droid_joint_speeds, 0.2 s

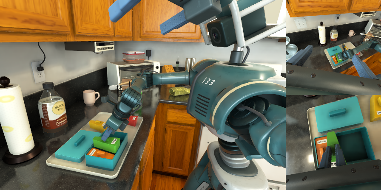R joints 84 7 -89 98 -127 94 94, 479 45 1021, 51 -4 -86, -8 -100 0, 12. L joints 39 98 29 120 -54 75 7, 302 277 1428, 75 -52 -41, -61 -79 -11, 110. Torso joints 453. Base. Camera 265 574 1398, 12 -94 -33, -99 -13 2

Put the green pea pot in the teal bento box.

[-0.04, 0.01, -0.04, 0.00, -0.04, -0.03, 0.02, 0.92, 0.00, 0.00, 0.00, 0.00, 0.00, 0.00, 0.00, 0.00, 0.000, 0.000, 0.000, 0.00]
